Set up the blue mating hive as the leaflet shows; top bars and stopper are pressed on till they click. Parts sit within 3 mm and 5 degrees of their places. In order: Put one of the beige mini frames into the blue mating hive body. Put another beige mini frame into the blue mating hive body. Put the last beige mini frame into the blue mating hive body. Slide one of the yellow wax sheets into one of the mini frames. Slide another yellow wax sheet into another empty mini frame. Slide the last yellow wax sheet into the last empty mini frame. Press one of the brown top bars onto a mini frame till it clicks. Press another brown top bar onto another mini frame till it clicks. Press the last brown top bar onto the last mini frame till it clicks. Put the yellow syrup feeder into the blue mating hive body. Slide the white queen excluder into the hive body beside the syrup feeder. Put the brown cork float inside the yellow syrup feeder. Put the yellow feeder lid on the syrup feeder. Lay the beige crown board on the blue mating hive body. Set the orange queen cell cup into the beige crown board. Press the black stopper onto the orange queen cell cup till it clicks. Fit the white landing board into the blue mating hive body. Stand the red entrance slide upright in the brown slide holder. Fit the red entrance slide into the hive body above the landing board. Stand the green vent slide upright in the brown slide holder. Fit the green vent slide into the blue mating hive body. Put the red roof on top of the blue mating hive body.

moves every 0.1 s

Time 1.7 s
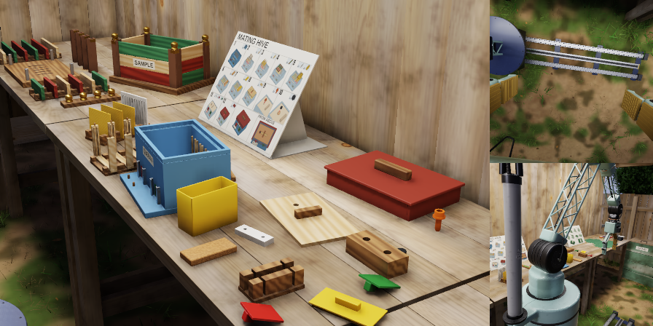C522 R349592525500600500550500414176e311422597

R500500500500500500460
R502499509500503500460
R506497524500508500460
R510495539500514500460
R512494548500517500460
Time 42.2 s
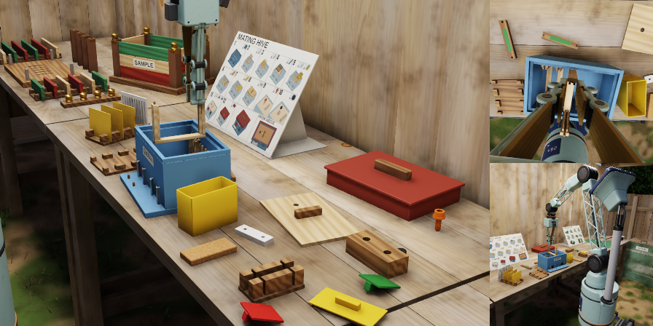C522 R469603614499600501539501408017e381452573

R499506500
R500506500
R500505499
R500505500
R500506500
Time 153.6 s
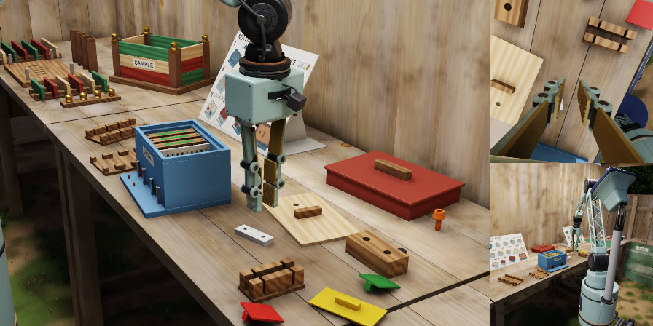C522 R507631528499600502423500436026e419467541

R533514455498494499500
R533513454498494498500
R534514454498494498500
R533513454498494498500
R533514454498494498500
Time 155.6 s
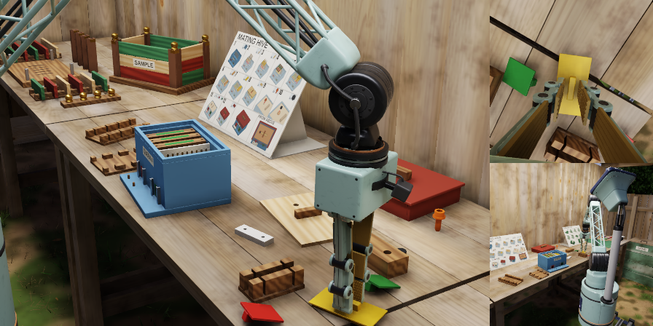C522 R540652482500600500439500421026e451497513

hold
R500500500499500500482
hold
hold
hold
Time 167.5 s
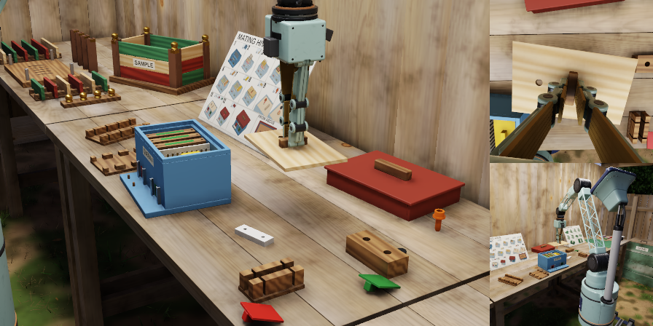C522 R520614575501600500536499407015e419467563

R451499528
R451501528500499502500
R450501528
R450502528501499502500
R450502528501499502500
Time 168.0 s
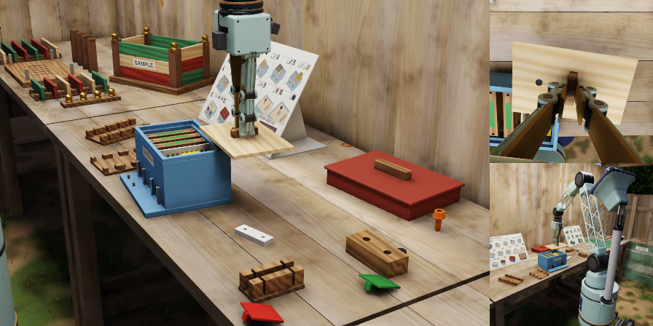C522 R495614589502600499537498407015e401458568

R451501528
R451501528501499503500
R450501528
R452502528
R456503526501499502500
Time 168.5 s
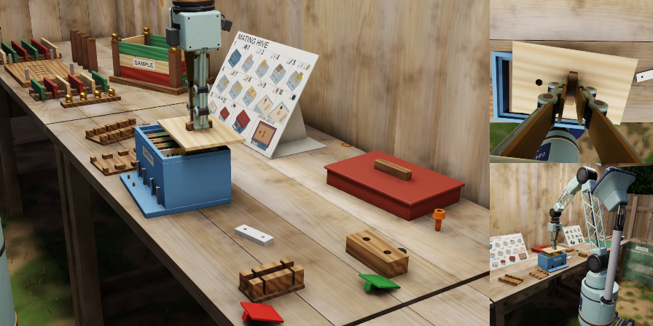C522 R469615604502600499538498408015e385453572

R469508518
R482512510
R493510504
hold
hold
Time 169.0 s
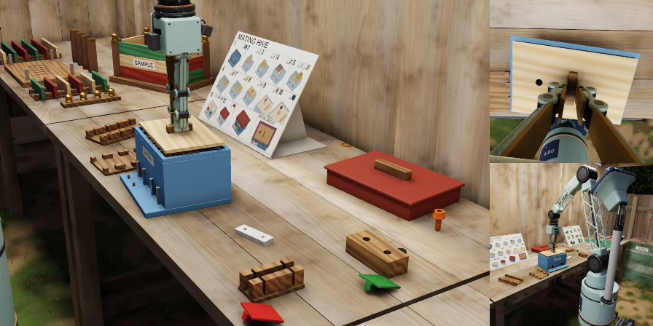C522 R460618609500600499539499408015e382453573

hold
R500501500
R500502500
R500504500
R500504500
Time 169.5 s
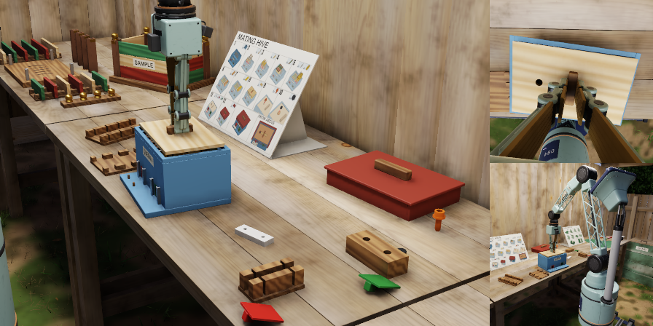C522 R460619609500600500539500408015e383453574

R500505500
R500504500
R500505500
R500504500
R500504500
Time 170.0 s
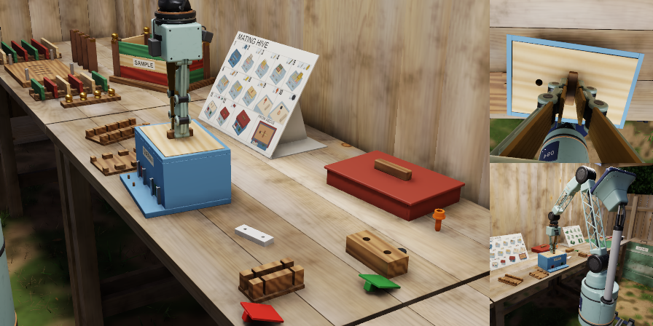C522 R460622609500600500539500408015e385453575

hold
hold
R500500500
hold
R500500500500500500510
R500500500500500500509
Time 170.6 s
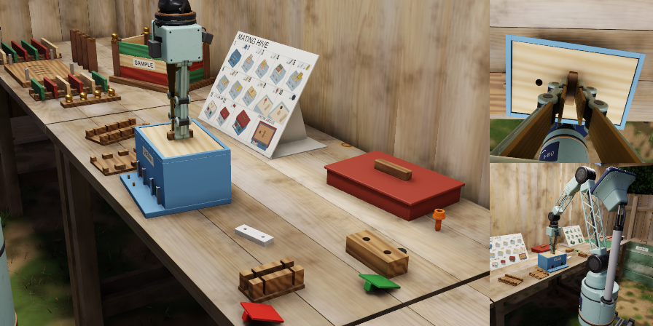C522 R460622609500600500539500408015e385454575

hold
hold
hold
hold
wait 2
R501485500
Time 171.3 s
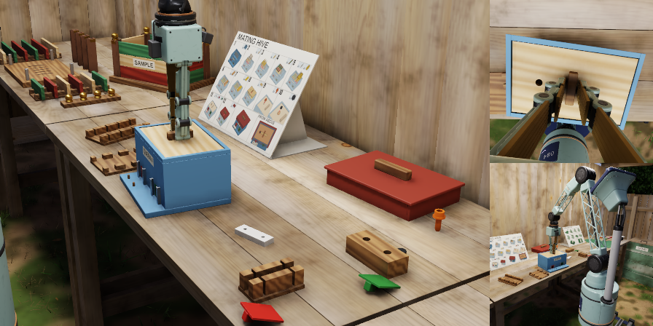C522 R460622609500600500539500408024e385454575

R505472498500500500508
R519472492
R537485486
R547498482
R549505480500500500500
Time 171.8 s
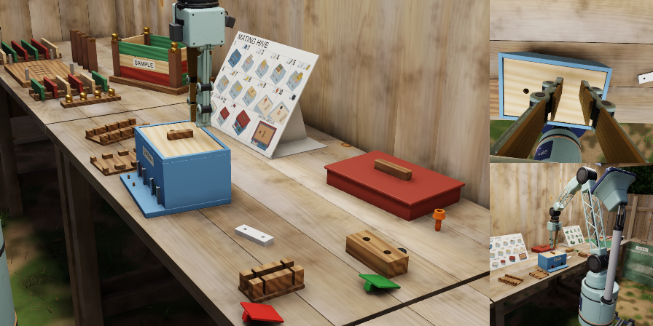C522 R475613603499600500539501408032e387454572

R551511481
R551511480
R551511480
R551511480
R551511480
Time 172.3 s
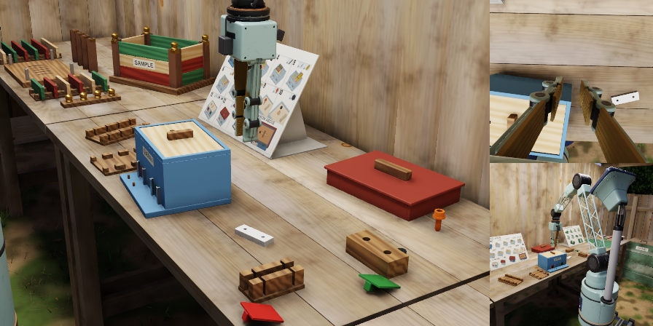C522 R501618593498600501540502408032e408462570

R550511480
R551511480
R551511480
R551511480
R550511480
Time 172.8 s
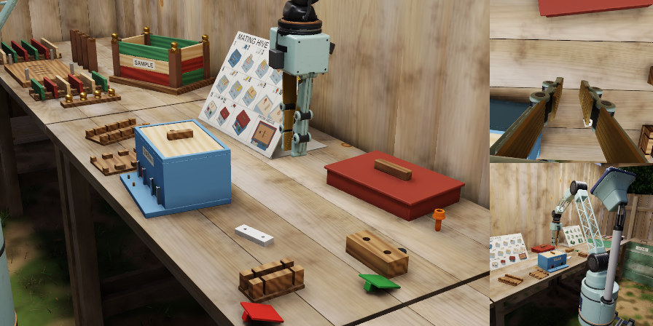C522 R527623583498600501540501408032e428473568

R550511480
R551511480
R551511480
R551511480
R551511480
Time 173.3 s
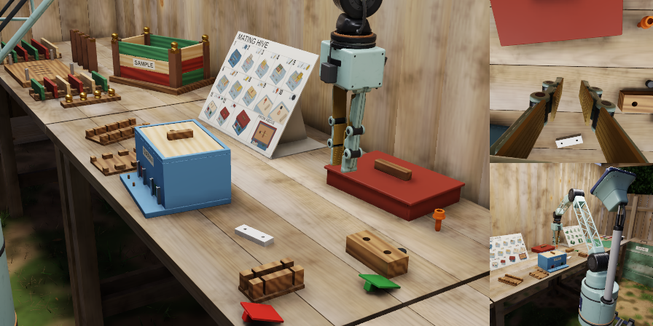C522 R552628572498600501540501408032e448488563

R551512480
R550512480
R551511480
R551511481
R551512480499500497500
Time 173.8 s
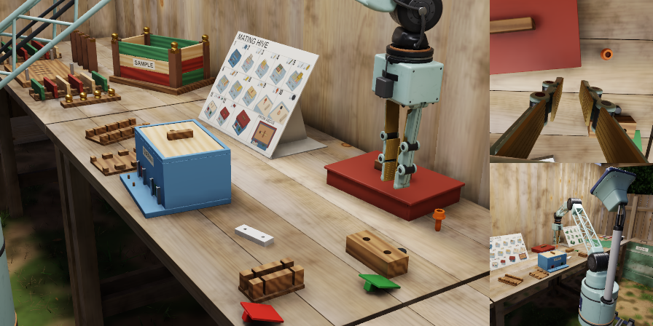C522 R575632563498600500540501408032e466508558

R549512480
R547511482
R538510486
R528508489
R515504494
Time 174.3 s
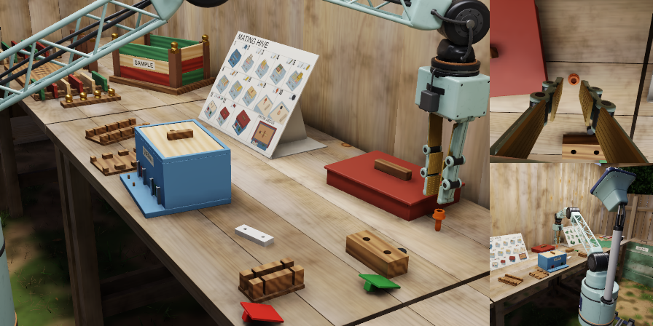C522 R597637555499600500540501408032e481530554

hold
hold
hold
R500509500500500499500
R500518500
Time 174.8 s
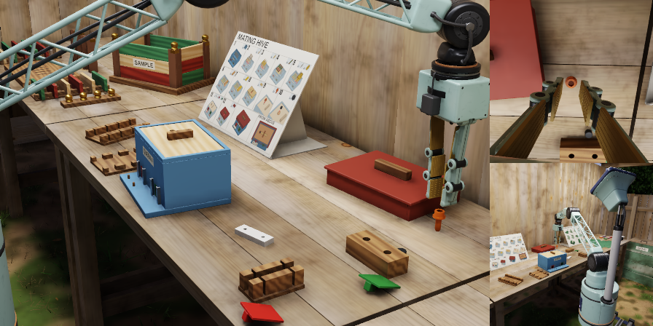C522 R597639554500600500540500408032e481530554

R500522500
R500517501
R500510500
R500506500
R500502500
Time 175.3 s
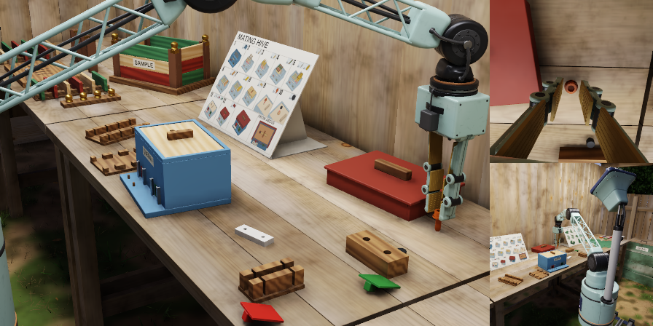C522 R597646554500600500540500408032e483532554

hold
R500500500500500500482
R500500500
hold
hold
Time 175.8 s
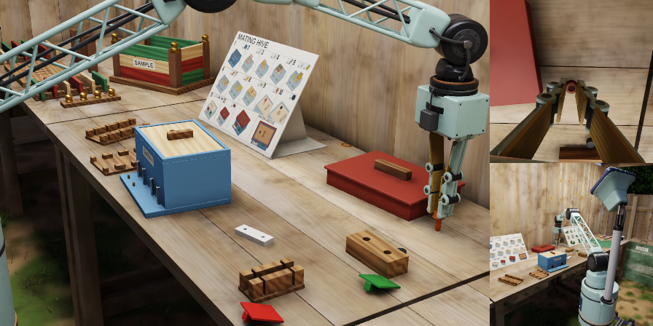C522 R597646555501600500540500408018e483532554

hold
hold
R500484500500500500495
R497469501
R484463507
R471471514
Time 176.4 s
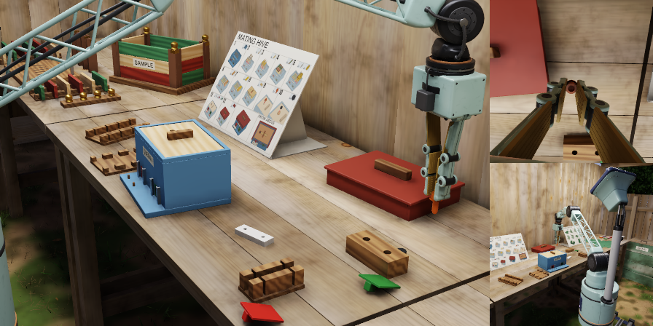C522 R595636556501600500540500408018e479526554

R458479520
R452484522
R450489523
R450490524
R450489524
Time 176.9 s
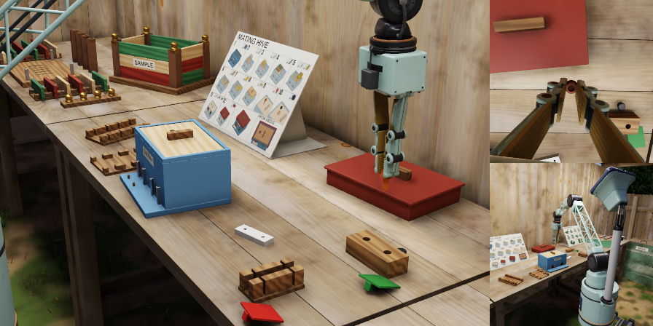C522 R569628568503600499539498408018e460500561

R450489524
R450489524
R450489523
R450489524
R450489523
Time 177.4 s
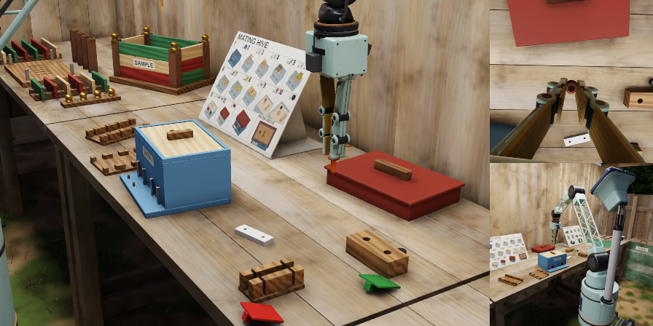C522 R542623581503600499540498408018e440482566

R451490524
R451490524
R451490524
R450489523
R450489524
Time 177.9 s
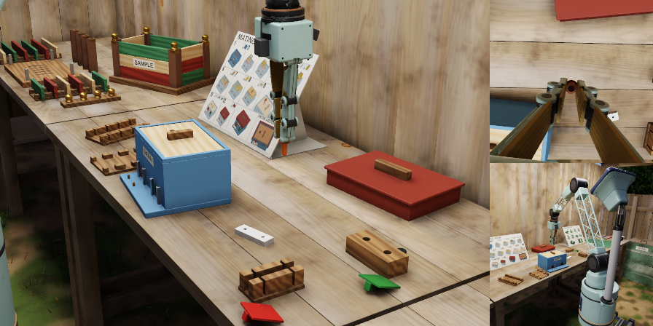C522 R516617593503600499539498408018e420469571

R450489524
R451490524
R451490524
R451489524
R451489524
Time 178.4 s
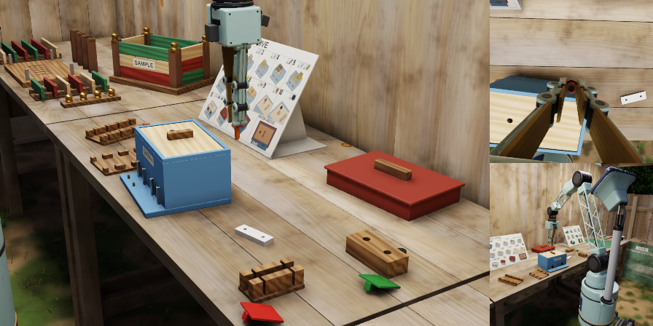C522 R490612606503600499539498408018e400459574

R451489524
R451490525
R451489525
R451490524
R452490523
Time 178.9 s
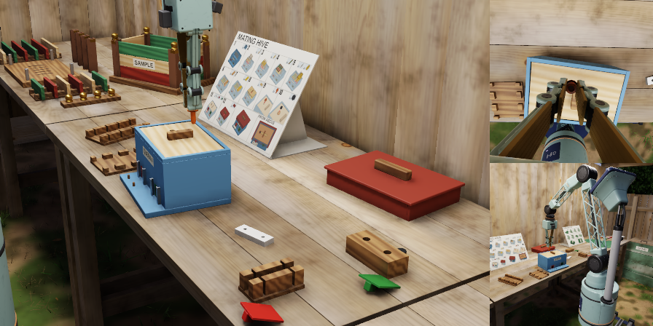C522 R464607618503600499539498408018e380452575

R457493521
R472502515
R487512508
R497512503
R500505501501500502500
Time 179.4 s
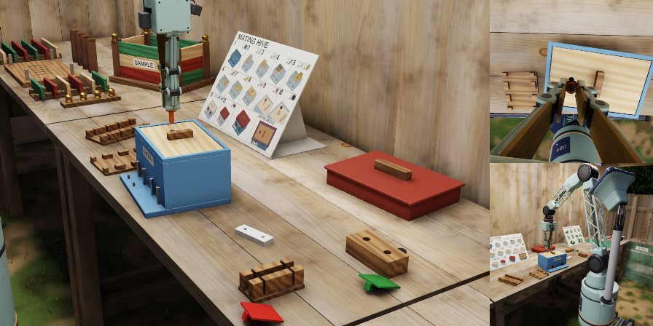C522 R454609623500600500540500408018e374451575

hold
hold
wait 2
R500501500
R500504500
R501506500500500499500
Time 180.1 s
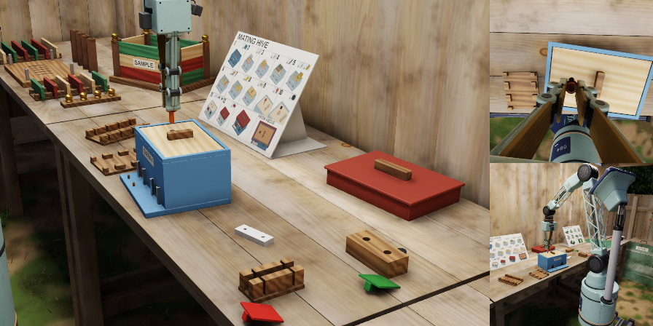C522 R454609623500600500540500408018e375451575

R501506500
R500505500
R500506500
R500506500
R500506500
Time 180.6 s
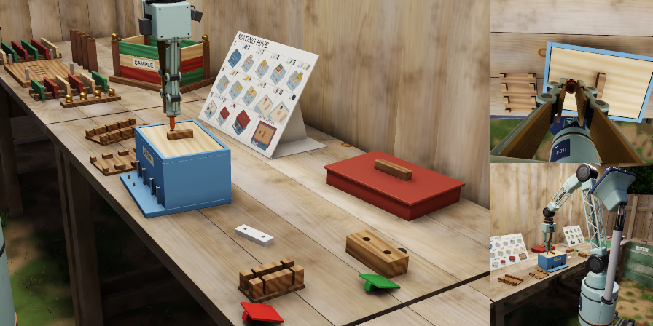C522 R454613623501600500540500408018e377452576

R500505500
R500506500
R500506500
R500506500
R500504500
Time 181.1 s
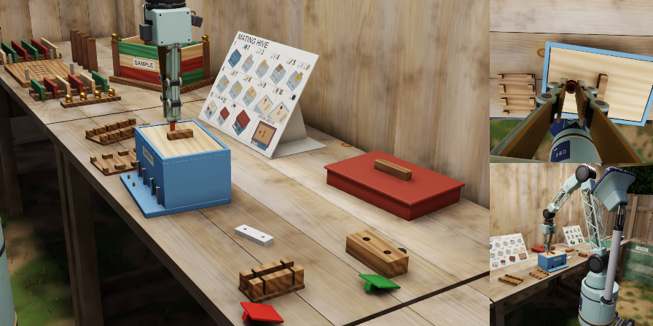C522 R454616623501600500540500408018e379452578

hold
hold
hold
R500508500
R500514500
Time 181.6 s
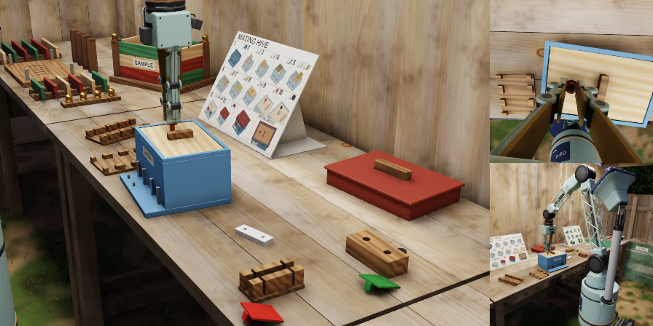C522 R454618623501600500540500408018e379452578

R501515500
R500509500500500500510
hold
hold
hold
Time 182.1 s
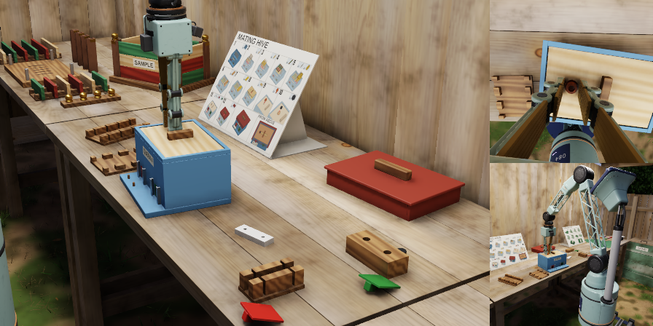C522 R454622623501600500540500408028e382454580

hold
hold
R502484498
R506470495500500500504
R518471484
R533486474
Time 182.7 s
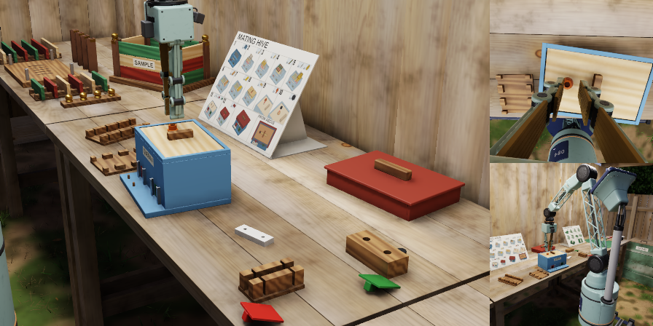C522 R457613621501600500540500408031e378452576

R543499467
R544505464
R545510464
R544510464
R544510464
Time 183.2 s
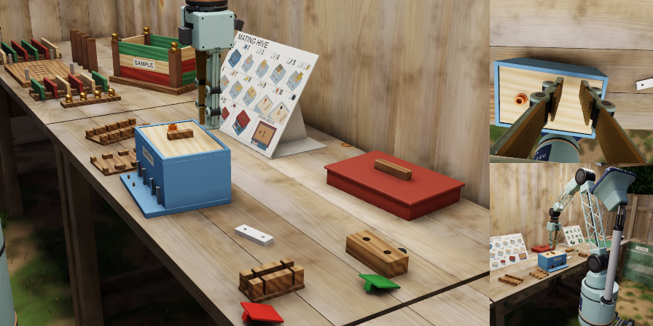C522 R477614604499600501540502408032e393456572

R545510464
R545510463
R544510463
R544510463
R545510464
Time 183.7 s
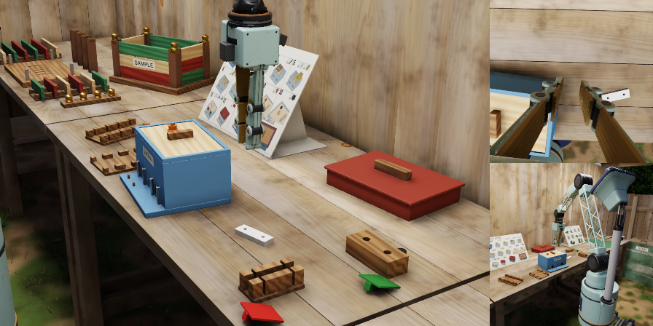C522 R500619585499600501540502408032e411463566

R545510464498500498500
R545510464
R544510464
R545510464498500498500
R545510464
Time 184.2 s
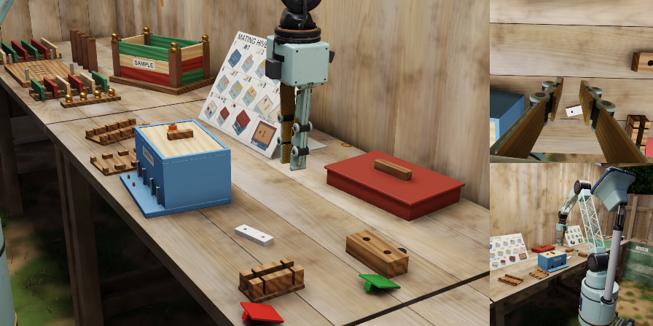C522 R522624567499600501540501408032e429473559

R545511464
R545511463
R544510464
R544510464
R545510464
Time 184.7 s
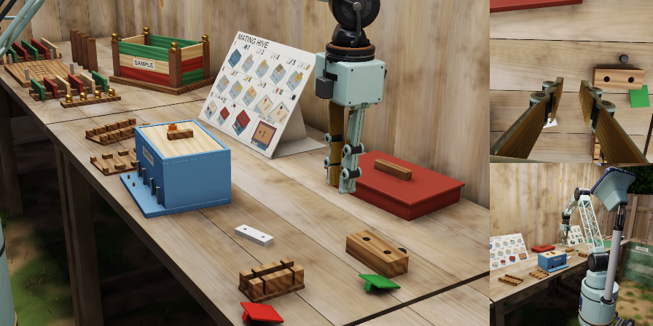C522 R545628548499600500540501408032e446486549

R545511464
R545512464
R542517466498500497500
R537524470
R525529481
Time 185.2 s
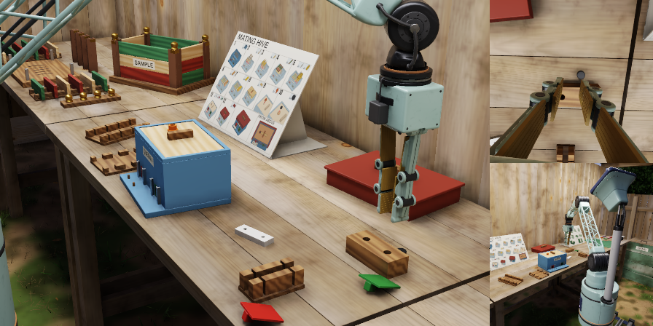C522 R567635530499600499540500408032e462503540

R513530490
R505519497
hold
R500500501
hold
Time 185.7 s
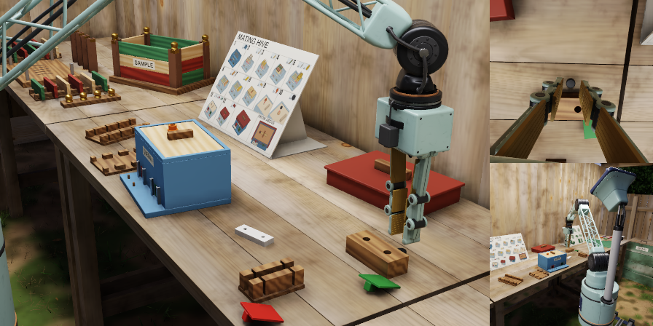C522 R572644526501600499540498408032e466508539

R500501500
hold
R499505500
R499514500501501500500
R499520500
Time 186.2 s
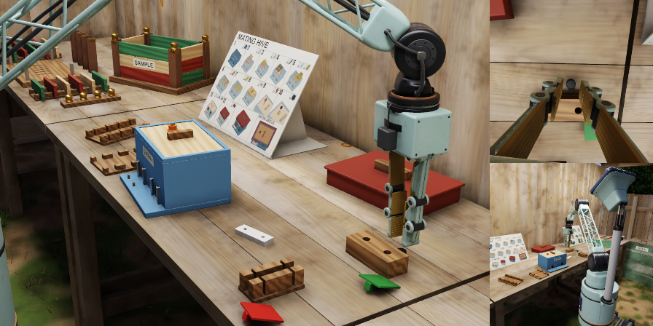C522 R572645526501600498540498408032e466508539

R499520499
R500514500
R500508500
hold
hold
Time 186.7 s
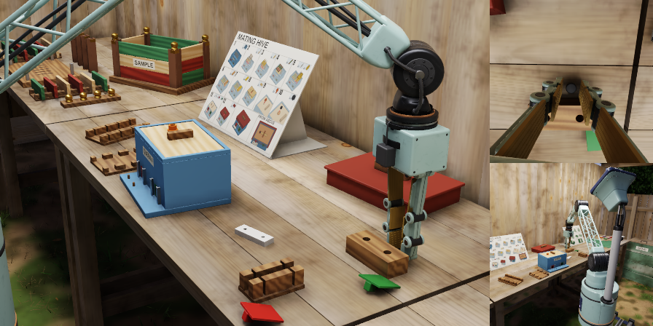C522 R572653526501600499539499408032e468511538

R500500500500500500477
hold
hold
hold
hold
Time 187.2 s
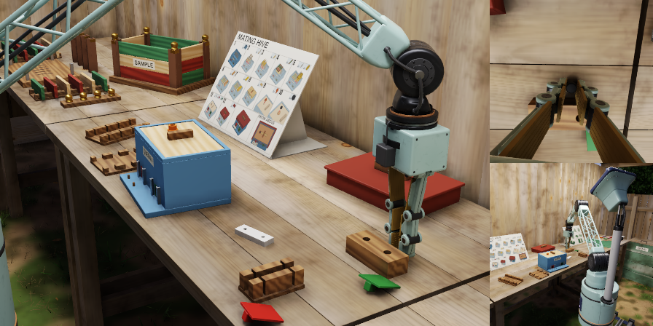C522 R572653526501600499539499408018e468511538

hold
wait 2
R499485501
R495470504
R483463514
R472470524
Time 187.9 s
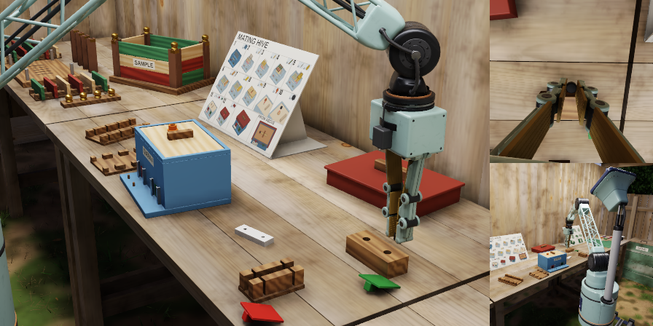C522 R570645527502600499539499408018e463504540

R463479530
R460484533
R458488534
R459488534
R459487534
